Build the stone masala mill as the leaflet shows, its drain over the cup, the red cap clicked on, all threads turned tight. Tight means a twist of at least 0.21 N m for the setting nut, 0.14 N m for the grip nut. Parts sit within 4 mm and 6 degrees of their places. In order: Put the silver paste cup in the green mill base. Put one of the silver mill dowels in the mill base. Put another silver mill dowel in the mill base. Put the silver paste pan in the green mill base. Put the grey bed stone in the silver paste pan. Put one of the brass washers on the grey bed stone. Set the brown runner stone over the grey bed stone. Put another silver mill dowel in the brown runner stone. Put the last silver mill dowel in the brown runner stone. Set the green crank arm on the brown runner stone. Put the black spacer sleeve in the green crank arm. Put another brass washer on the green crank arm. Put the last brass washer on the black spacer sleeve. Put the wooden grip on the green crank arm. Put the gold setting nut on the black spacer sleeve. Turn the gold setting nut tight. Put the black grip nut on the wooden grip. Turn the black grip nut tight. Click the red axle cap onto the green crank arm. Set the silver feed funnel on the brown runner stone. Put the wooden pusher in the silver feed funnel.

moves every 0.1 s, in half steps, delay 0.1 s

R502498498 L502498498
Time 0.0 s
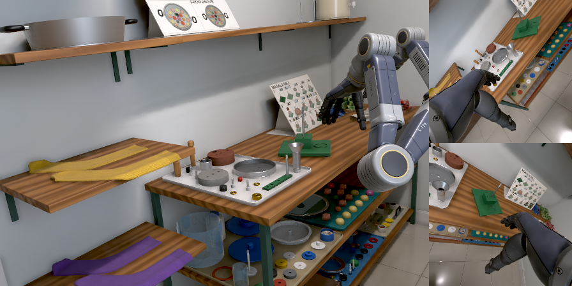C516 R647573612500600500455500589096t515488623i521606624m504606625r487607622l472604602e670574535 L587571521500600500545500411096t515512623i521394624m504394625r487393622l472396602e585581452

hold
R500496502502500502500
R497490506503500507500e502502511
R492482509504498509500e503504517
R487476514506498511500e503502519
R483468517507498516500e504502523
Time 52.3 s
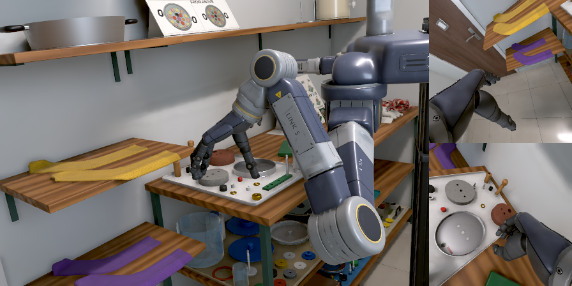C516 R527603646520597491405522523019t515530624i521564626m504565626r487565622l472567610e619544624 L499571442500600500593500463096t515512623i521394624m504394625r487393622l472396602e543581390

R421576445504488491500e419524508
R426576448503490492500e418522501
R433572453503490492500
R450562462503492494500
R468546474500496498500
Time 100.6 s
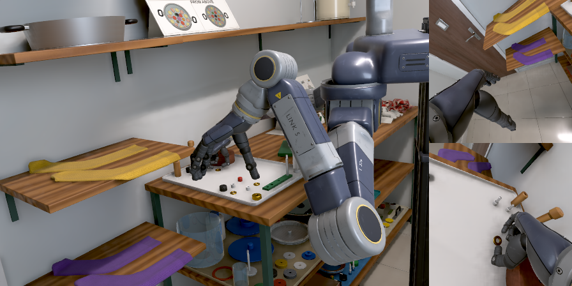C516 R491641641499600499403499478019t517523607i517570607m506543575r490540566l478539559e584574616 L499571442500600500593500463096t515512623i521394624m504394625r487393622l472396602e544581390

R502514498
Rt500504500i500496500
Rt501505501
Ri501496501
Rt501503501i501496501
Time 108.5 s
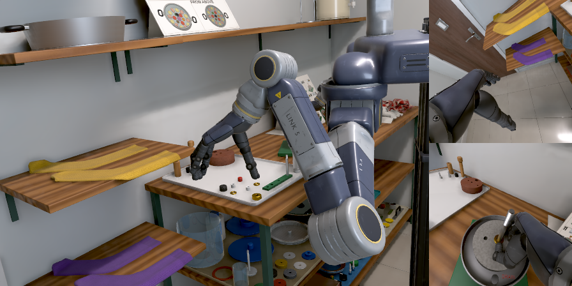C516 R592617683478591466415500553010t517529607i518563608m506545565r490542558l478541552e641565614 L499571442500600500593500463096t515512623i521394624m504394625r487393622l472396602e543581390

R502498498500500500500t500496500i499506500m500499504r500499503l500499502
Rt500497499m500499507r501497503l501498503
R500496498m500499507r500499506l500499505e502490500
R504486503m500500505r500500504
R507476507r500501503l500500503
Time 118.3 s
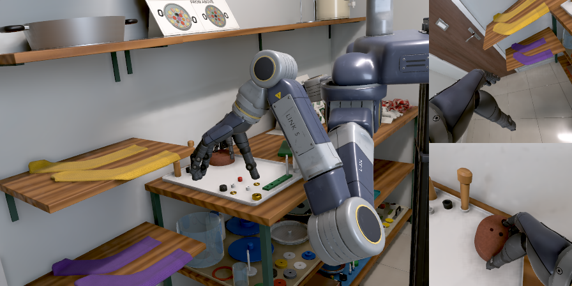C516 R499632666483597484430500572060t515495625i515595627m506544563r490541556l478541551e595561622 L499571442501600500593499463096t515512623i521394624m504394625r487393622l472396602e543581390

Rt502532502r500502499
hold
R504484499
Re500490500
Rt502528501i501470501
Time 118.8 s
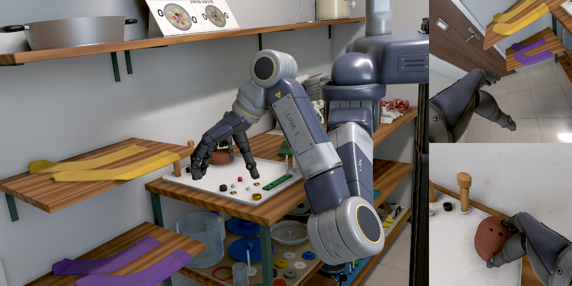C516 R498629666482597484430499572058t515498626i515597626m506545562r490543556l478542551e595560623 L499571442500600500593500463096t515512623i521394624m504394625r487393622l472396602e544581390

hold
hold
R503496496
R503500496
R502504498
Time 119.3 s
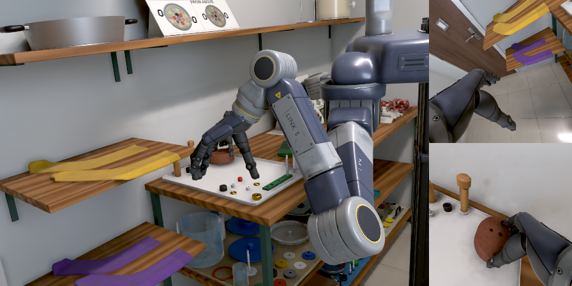C516 R498629666482597484430499572058t515497625i515596626m506545562r490543556l478542551e595560623 L499571442500600500593500463096t515512623i521394624m504394625r487393622l472396602e544581390

R502508498
R502508498
R502506498
Rt503531502i501473501
hold
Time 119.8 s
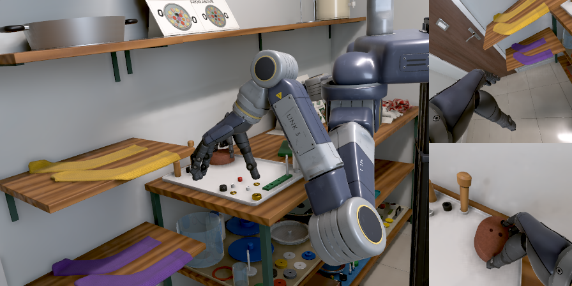C516 R498630666481597485431497572059t515496625i515595627m506545562r490543556l478542551e595561622 L499571442500600500593500463096t515512623i521394624m504394625r487393622l472396602e544581390

hold
R502506498
R503510496
R503512496
hold
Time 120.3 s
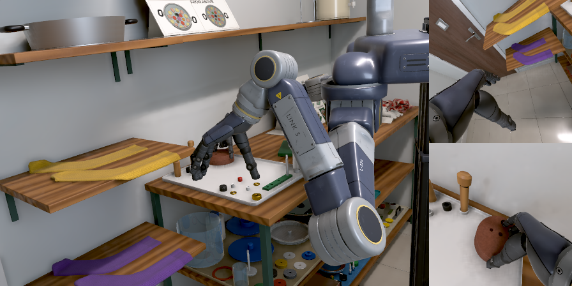C516 R498631666480597485431497572059t515496625i515596626m506545562r490543556l478542551e595562622 L499571442500600500593500463096t515512623i521394624m504394625r487393622l472396602e544581390

R502508498
hold
hold
R502494500500500500500
hold
hold
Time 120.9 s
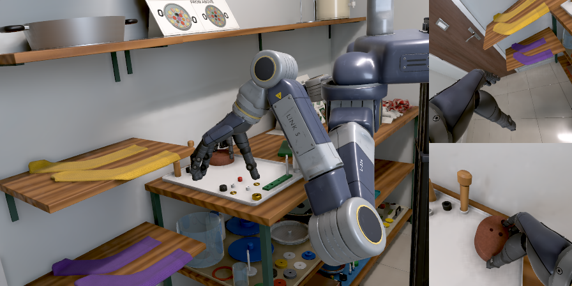C516 R498631666479597486431495572059t515496625i515595626m506545562r490543556l478542551e596562622 L499571442501600500593500463096t515512623i521394624m504394625r487393622l472396602e544581390

hold
hold
R502492498500500500500
hold
hold
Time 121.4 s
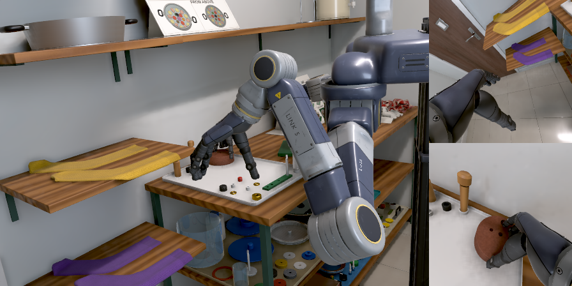C516 R498631666479597487430495572059t515496625i515595626m506545562r490543556l478542551e596562623 L499571442500600500593500463096t515512623i521394624m504394625r487393622l472396602e544581390

hold
R502492498500500500500
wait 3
Rt502529502
R503506496496500497500t501513502i500487502
R503512496493500493500t500499500i500501500
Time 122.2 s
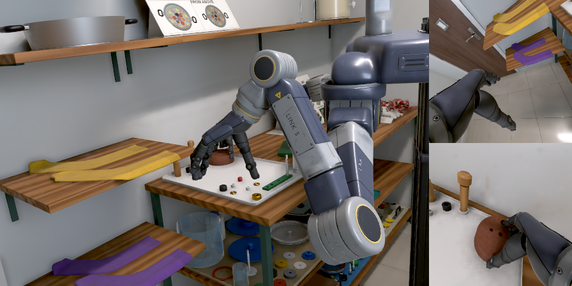C516 R498631666479597486430496572060t515495625i515597626m506545562r490543556l478542551e596562622 L499571442500600500593500463096t515512623i521394624m504394625r487393622l472396602e544581390

R505512495495502493500t500499500i500501500
Rt500498500i500501500
R503508494
R505506495
Ri500497501
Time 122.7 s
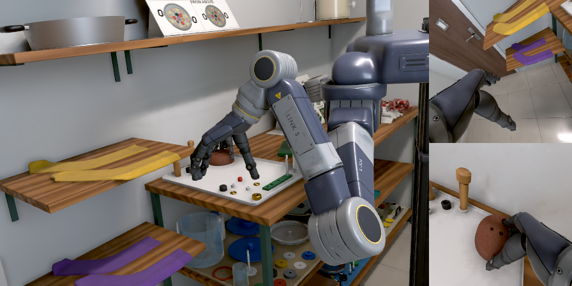C516 R499632666481597485431498572065t515493624i515601625m506545562r490543556l478542551e595562622 L499571442500600500593500463096t515512623i521394624m504394625r487393622l472396602e544581390

R505504493i500496501
Rt500501500
R505502493498498500500i500495501
R505486495
R505470495498500498500i500494501
R505460495
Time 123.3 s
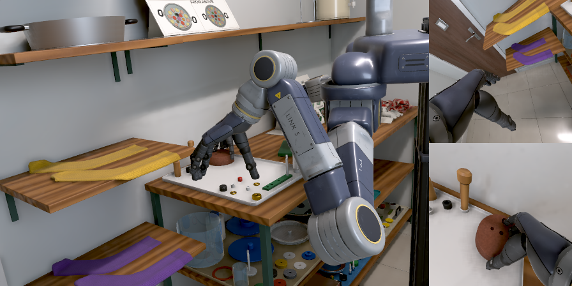C516 R499630666481597484431499572063t515494624i515600625m506545562r490543556l478542551e596560623 L499571442501600500593500463096t515512623i521394624m504394625r487393622l472396602e544581390

R505462495i500495501
R502478498t500499500i500501500m500500502r500499501l500499501
Rt500498500i500506499m500499506r500499502l500499504
Rt500497500i500507499m500498507r500498506l500499503
Rm500499507r500499504l501499505
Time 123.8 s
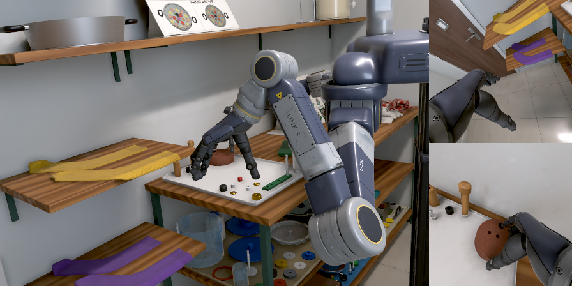C516 R499624665482597484431499572065t515492624i515600625m506544566r490542558l478540554e597558623 L499571442500600500593500463096t515512623i521394624m504394625r487393622l472396602e544581390

Rt500498500m500500506r500499507l501499504
R502496498i500502500l501499504
Rt500499500i500504499m500501503
R502498498t500493497i502511496m499501511r500500506l500500502
Rt498484492i504519490m498525534r498509529l500499514
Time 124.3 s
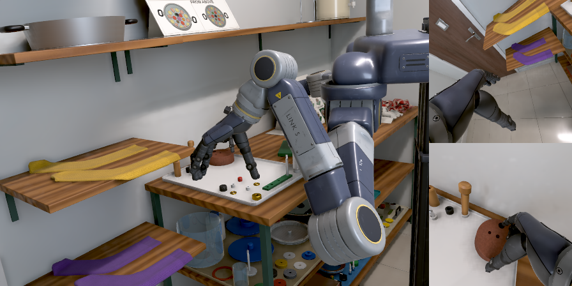C516 R499624665482597484431499572072t515488623i515606623m506543577r490540567l479539559e597558623 L499571442500600500593500463096t515512623i521394624m504394625r487393622l472396602e544581390

Rt500479487i505521486m498565538r495543548l497519540
Rt500482486i504515488m499579519r494580533l493561539
Rt500489490i502509491m500555499r499577507l488583508
Ri501505495m500523494l493560486
Rt501498498m500510496r503517492l499524484
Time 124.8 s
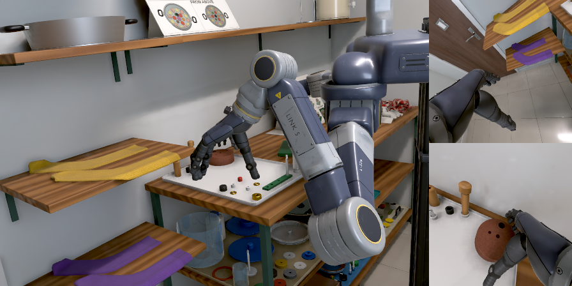C516 R499624665482597484431499572096t514465607i520628609m504623611r485622610l469610597e597558623 L499571442500600500593500463096t515512623i521394624m504394625r487393622l472396602e544581390

Rl501508491
R500490500500504502500t501502502i500498501m500501500r501498502l502501498
R500478500497510506500t500505504i500495503m500497502e504480503
R497474504494520511500t500503503m500497503l501500501
R493478507491532515500t500504503m500499501l500500501
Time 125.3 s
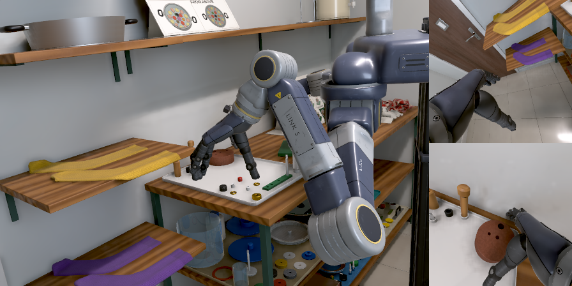C516 R498621666476596483437498578096t515467609i521626610m504627611r488627608l470622587e598555624 L499571442500600500593500463096t515512623i521394624m504394625r487393622l472396602e544581390

R493494505491534515500t500510506i500495503m500497501
R493510503494524511500t499500500i500501500m500499501
R498514502497512508500t500504502i500499501m500497501
Rt500497498i500502499m500501500
R502500498t500496498m500501500
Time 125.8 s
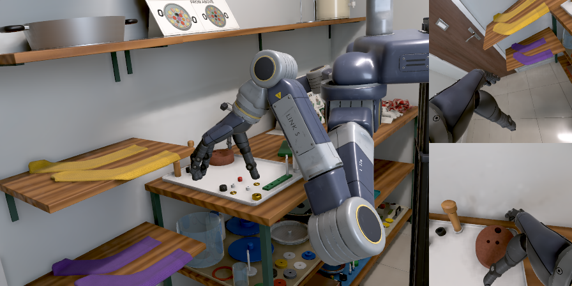C516 R496622667465592484453498588096t515472613i521624611m504625612r488627608l470622588e598554624 L499571442500600500593500463096t515512623i521394624m504394625r487393622l472396602e544581390

hold
hold
hold
hold
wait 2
R500518500
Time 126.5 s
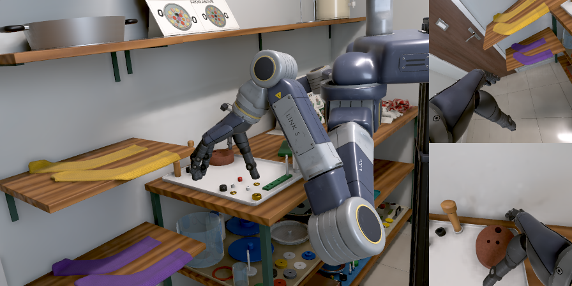C516 R496622667465592484452498588096t515468610i521625611m504626612r488627608l470622588e598554624 L499571442500600500593500463096t515512623i521394624m504394625r487393622l472396602e544581390

R500536500500498500500
R500542498e487524496
R500536500
R502532498
R502526498
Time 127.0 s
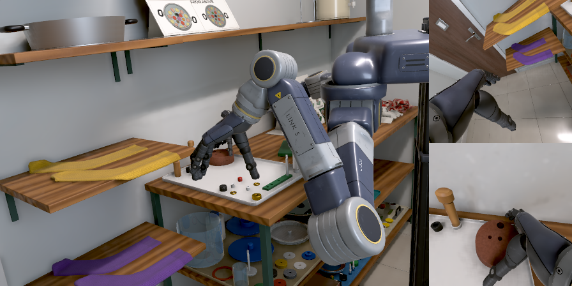C516 R496631667465592483452498587096t515468610i521625611m504626612r488627608l470622588e595560623 L499571442500600500593500463096t515512623i521394624m504394625r487393622l472396602e544581390

R502516498
hold
hold
Rt500504503i500497503m500496504r500496504l501496504
Rt500505504m500495504r500495504l501495505
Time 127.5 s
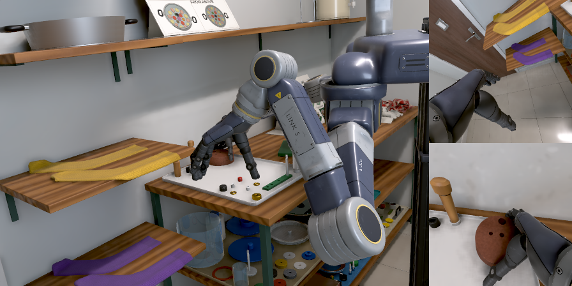C516 R496634667465592483452498588096t515470612i521624612m504624614r488625610l471619590e595562622 L499571442500600500593500463096t515512623i521394624m504394625r487393622l472396602e544581390

Ri500496503m500494504r500494504l501496504
Ri500495504m500494504r500494504l501497503
Rt500502501i501500500m500495504r500495504l500496504
Rt500502501m500498502r500495503l500495504
Rt500503502i500501499m500501499r500495503l500495504
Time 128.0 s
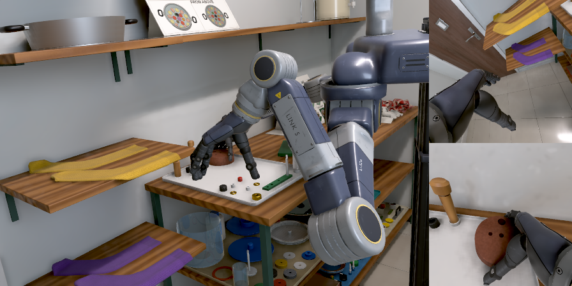C516 R496634667465592483452497588096t515475615i521622613m504619619r488616616l472612597e595562622 L499571442500600500593500463096t515512623i521394624m504394625r487393622l472396602e544581390

Rt500503502r500495503l500495503
Rt500504502m500500499r500496503l500495504
Rt500504502r500501500l500495504
Rt500504502r500501499l500495503
Rl501495503
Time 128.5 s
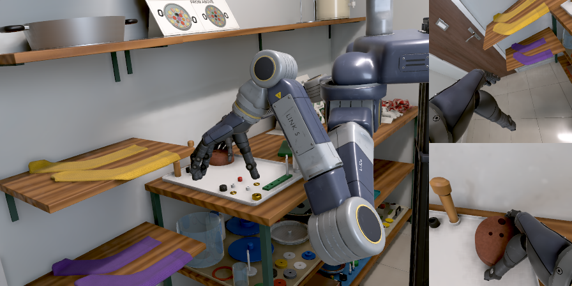C516 R496634667465592483452498588096t515480619i521623613m504620617r488615617l472604602e595562622 L499571442500600500593500463096t515512623i521394624m504394625r487393622l472396602e544581390

Rt500502501
Rt500502501l500499501
Rl500502499
Rt500501501
Rt500499499i500498501m500499500l500509493
Rt500508502i500494503m500496501r500499500
Rt501519504i500489505m500493502r500498501
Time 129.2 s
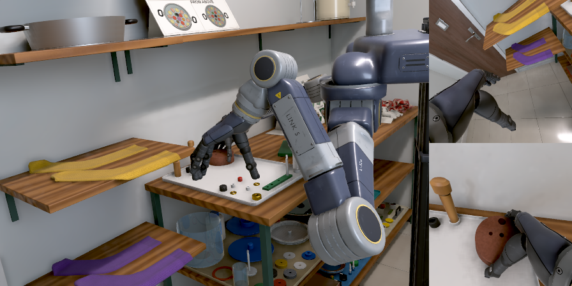C516 R496634667465592483452498588096t515484620i521621614m504619617r488615617l472608599e595562622 L499571442500600500593500463096t515512623i521394624m504394625r487393622l472396602e544581390

Rt501525505i500486506m500492503r500497501
Rm500492502
Rt500521503
Ri499487505r500497501
Rm500492502
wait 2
R502488498
R502478498
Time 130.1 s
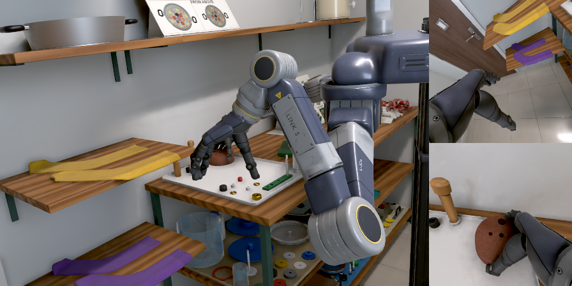C516 R496634667466592483452498587096t515489621i521619615m504618618r487614617l473609599e595562622 L499571442500600500593500463096t515512623i521394624m504394625r487393622l472396602e544581390

R500468498
R500462500
R502468500
R504476499
hold
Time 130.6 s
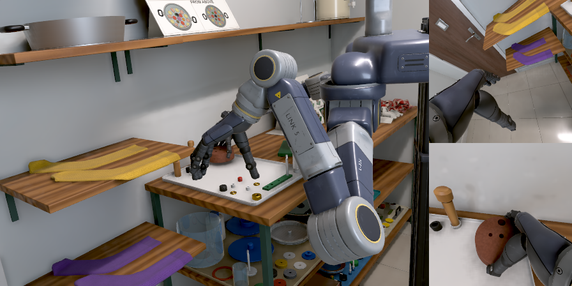C516 R496629667465592483452498588096t513488621i520618615m503617618r487613618l473610599e597559623 L499571442500600500593500463096t515512623i521394624m504394625r487393622l472396602e544581390

Rt503522504i500489505
hold
hold
R503488496
R503486496
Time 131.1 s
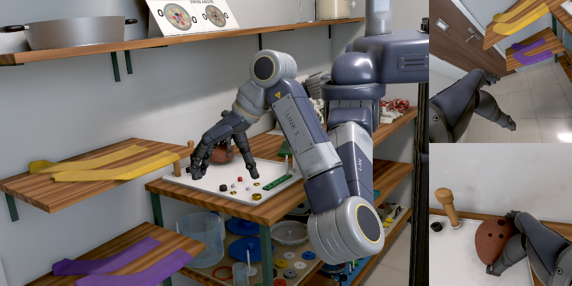C516 R496629667465592483452498588096t513488621i521618616m503617618r487613618l472610598e597559623 L499571442500600500593500463096t515512623i521394624m504394625r487393622l472396602e544581390

Rt504523504i500490504
hold
hold
R507474497502498500500e504484503
R514454499t502524504i499488505m500491503r501497501l499501500e517474505
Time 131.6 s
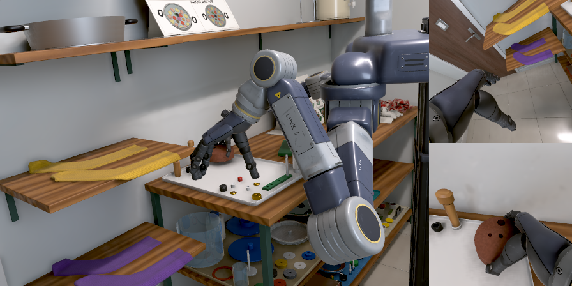C516 R496626667465592483451497587096t515493623i521613618m503616619r487613618l472610598e597557623 L499571442501600500593499463096t515512623i521394624m504394625r487393622l472396602e544581390

R528436503500496500500e533470506
R540440503498492500500t500514501i500494503l500499500e542474506
R554438506498490500500t499506500i500495502m500498501l500499500
R556448506498490500500t499474497i501507499m500502502r500499502l500496503
R532474504t499473497i501506499l500495504
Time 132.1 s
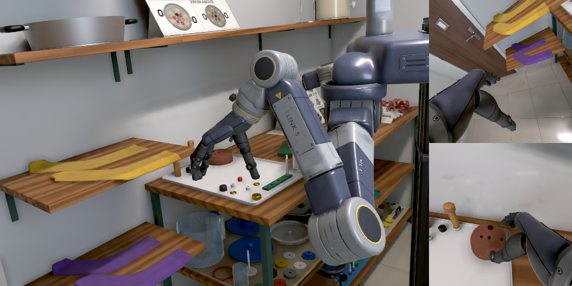C516 R507610669466592481446497584084t516508626i520606622m504608622r488610619l472609599e610550625 L499571442500600500593500463096t515512623i521394624m504394625r487393622l472396602e544581390

R508494499t499486498i501504500m500500502r500498502
R499500496500500500500t500505500i500498502m500496502r500495502l500495503
R500500498i500497502m501495502r500495501
Rt500506500i500494503m500496501r500495500l500498501
R502498498t500505500i500495502m500496500r500495500
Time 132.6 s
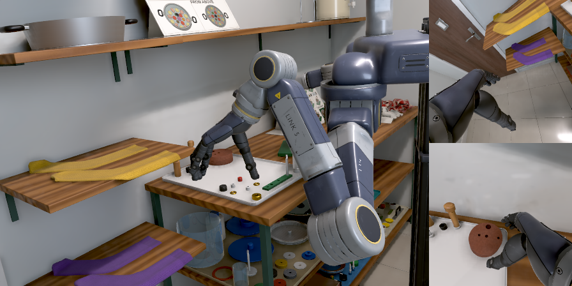C516 R508610669466592480445497584091t515499624i521606624m504605625r488603621l472602604e611550625 L499571442500600500593500463096t515512623i521394624m504394625r487393622l472396602e543581390

Rt500505500i500495502m500494500r500495500
Rt500505500i500497501m500494500r500494500l500501500
Rt500505500i500495501m500494501r500495500
Rt500505500i500495500m500494500r500495500l500504498
Rt500506500i500496500m500495500r500495500
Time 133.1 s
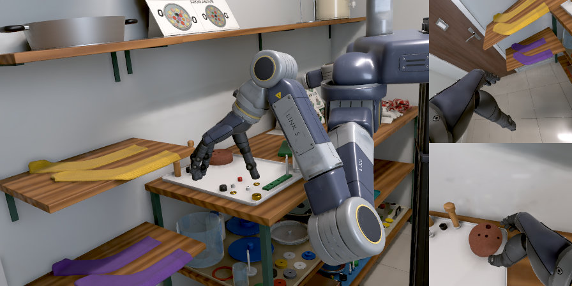C516 R508610668466592480445497584074t515507624i521598626m504595625r488595621l472603603e611550625 L499571442500600500593500463096t515512623i521394624m504394625r487393622l472396602e543581390

Rt500506500i500496500m500495500r499495500
Rt500506500i500495500m500495500r499495500
Rm500495500r500495500
Rt500503500i500496500m500495500r500495500
Ri500496500m500495500r500495500
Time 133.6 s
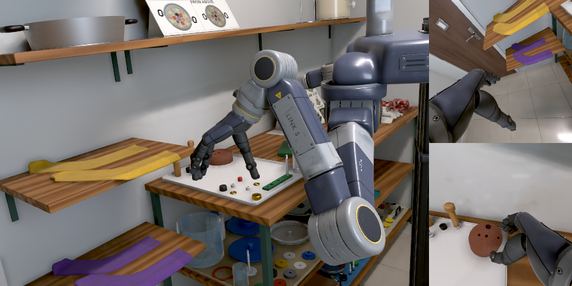C516 R508610668466592480445497584060t515514624i521591626m504587625r487586621l472605602e611550625 L499571442500600500593500463096t515512623i521394624m504394625r487393622l472396602e543581390

Rt500502500i500496500m500495500r500495500
Ri500496500m500495500r500495500
Rt500497500i500496500m500495500r500495500
Ri500496500m500495500r500495500
Ri500496500m500495500r500495500
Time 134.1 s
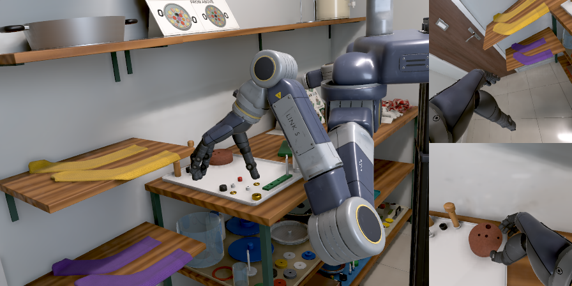C516 R508610668466592480445497584054t515513624i521585626m504579625r487578621l472605602e611550625 L499571442500600500593500463096t515512623i521394624m504394625r487393622l472396602e543581390

Ri500496500m500495500r500495500
Rt500499500i500496500m500495500r500495500
Ri500495500m500495500r500495500
Ri500495500m500495500r500495500
Ri500495500m500495500r500495500
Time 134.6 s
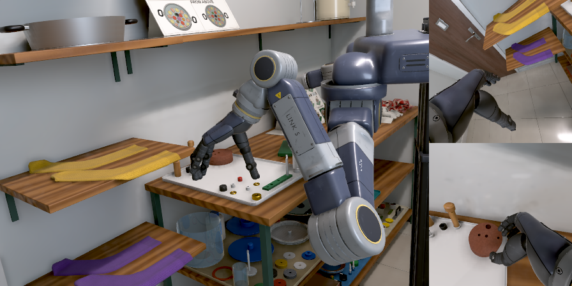C516 R508610668466592480445497584048t515512624i521578626m504572625r488571621l472605602e611550625 L499571442500600500593500463096t515512623i521394624m504394625r487393622l472396602e543581390

Ri500495500m500495500r500495500
Ri500494500m500495500r500495500
Ri500494500m500495500r500495500
Ri500494500m500495500r500495500
Ri500494500m500495500r500495500
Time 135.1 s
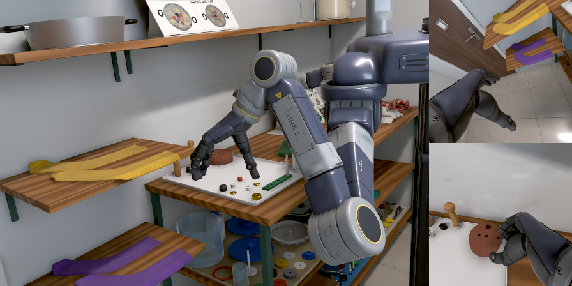C516 R508610668466592480445497584039t515512624i521568626m504563625r488562621l472605602e611550625 L499571442500600500593500463096t515512623i521394624m504394625r487393622l472396602e543581390

Ri500494500m500495500r500495500
Ri500494500m500495500r500495500
Ri500494500m500495500r500495500
Ri500494500m500495500r500495500
Ri500494500m500495500r500495500
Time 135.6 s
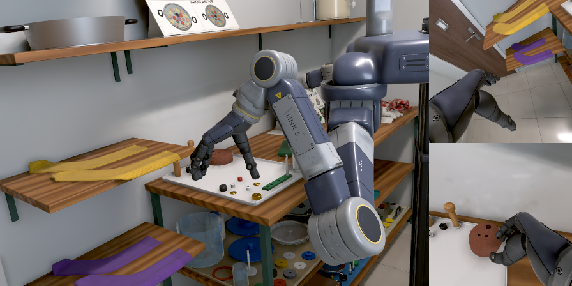C516 R508610668466592480445497584030t515512624i521559626m504555626r488554622l472605602e611550625 L499571442500600500593500463096t515512623i521394624m504394625r487393622l472396602e543581390

Ri500494500m500495500r500496500
Ri500493500
Rt500508500i500496499m500498499l500499500
Rt501521497i500491496m500496498l500499501
Rt500505500i500497499m500499500l500498501
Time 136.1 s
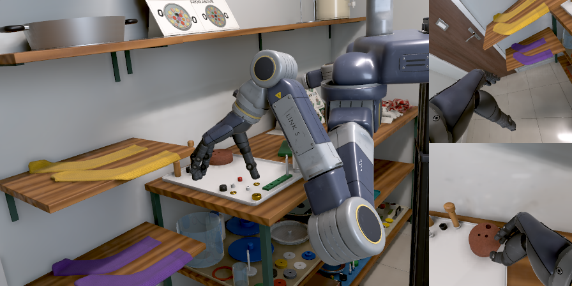C516 R508610668466592480445497584013t516521624i520547625m504550625r488551622l472602603e611550625 L499571442500600500593500463096t515512623i521394624m504394625r487393622l472396602e543581390

Rt499505501l500496502
Rt499502501l500499501
Rt500506500m500501500l500501500
Rt500507500l500501500
Rt500506500l500496502
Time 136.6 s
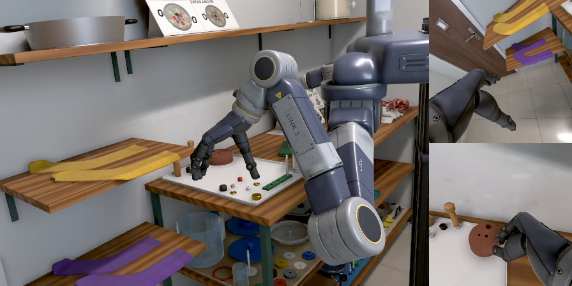C516 R508610668466592480445497584005t515529624i520547625m504550625r488551622l472602604e611550625 L499571442500600500593500463096t515512623i521394624m504394625r487393622l472396602e543581390

Rt500507500i501504501m500503500r500502500l500493504
R490498498502498498500t500497500i500516501m500517501r500512500l501473505
R474500497503498494500t500486500i500528502m500520500r500523501l500482503
R454516496506498491500t500478500i500528500m500526500r500524500l500497500
R442540494506496489500t500475500i500523500m500525500r500524500l500514498
